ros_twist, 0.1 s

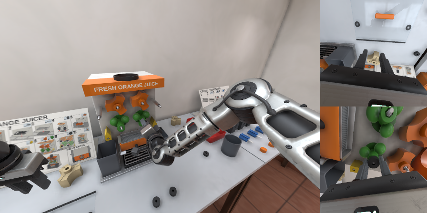R 585 27 240, 94 34 0, -17 46 87, 30. L 352 341 194, 15 1 -99, -15 99 -2, 36. Base. Camera 132 -9 543, 90 -8 -42, -9 -100 0

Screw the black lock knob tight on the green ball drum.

right_twist: {linear: {x: 0.000, y: 0.000, z: 0.000}, angular: {x: 0.28, y: 0.08, z: 0.00}}
right_gripper: {position: 0.000}
left_twist: {linear: {x: 0.000, y: 0.000, z: 0.000}, angular: {x: 0.00, y: 0.00, z: 0.00}}
left_gripper: {position: 0.036}
cmd_vel: {linear: {x: 0.000, y: 0.000}, angular: {z: 0.00}}
